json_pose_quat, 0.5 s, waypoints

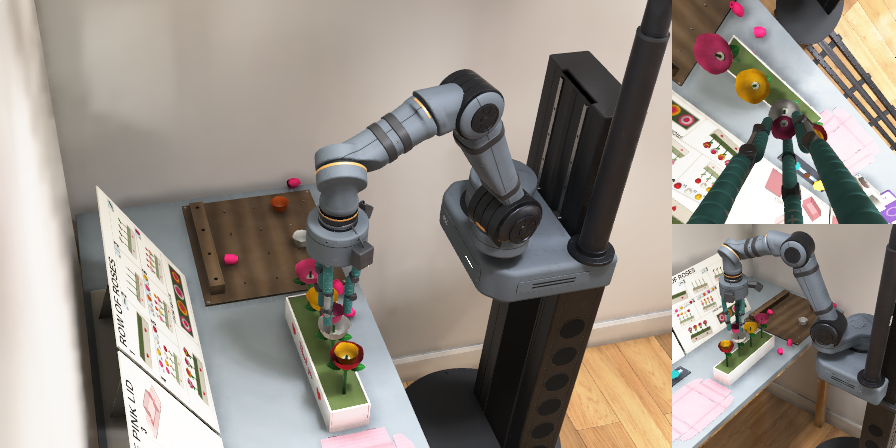R 467 222 196, 0 -1 -100, -100 6 0, 36. Base. Camera 821 1331 1332, -23 -74 -63, -96 27 5
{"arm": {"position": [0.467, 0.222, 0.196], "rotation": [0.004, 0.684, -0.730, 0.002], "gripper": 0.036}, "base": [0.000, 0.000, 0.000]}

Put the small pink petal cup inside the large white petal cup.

{"arm": {"position": [0.469, 0.222, 0.194], "rotation": [0.002, 0.684, -0.730, 0.003], "gripper": 0.031}}
